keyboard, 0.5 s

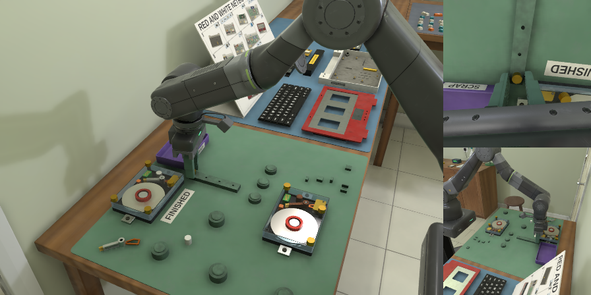R -81 591 722, 0 100 0, -23 0 -97, 23. Base. Camera 616, -1 59 81, 100 2 0

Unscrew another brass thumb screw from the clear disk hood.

> r16 w1 x1
